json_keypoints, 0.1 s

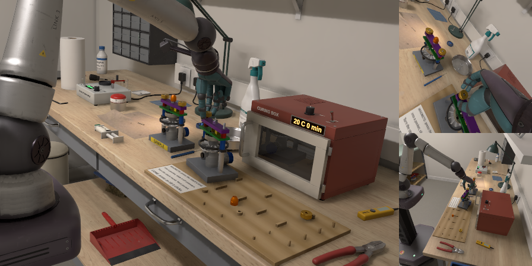R 583 148 164, -1 0 -100, 88 47 -1, 30, tips 15 24 125, 24 69 125, 6 69 125, -10 40 66, -22 39 60. Base. Camera -97 -702 456, 58 75 -31, 80 -59 7
{"arm": {"points": [583.4, 148.5, 284.0, 560.5, 136.6, 164.2, 604.8, 159.9, 163.9], "thumb": [14.9, 23.9, 124.8], "index": [23.9, 68.9, 125.4], "middle": [6.0, 69.1, 125.1], "ring": [-9.6, 40.2, 66.1], "little": [-21.7, 38.7, 59.6]}, "base": [0.0, 0.0, 0.000]}

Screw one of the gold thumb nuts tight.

{"arm": {"points": [583.7, 148.8, 285.1, 568.4, 127.5, 165.3, 597.6, 168.8, 164.9], "thumb": [15.0, 24.0, 124.8], "index": [23.8, 69.0, 125.4], "middle": [6.0, 69.2, 125.1], "ring": [-9.6, 40.1, 65.4], "little": [-21.6, 38.7, 59.5]}}
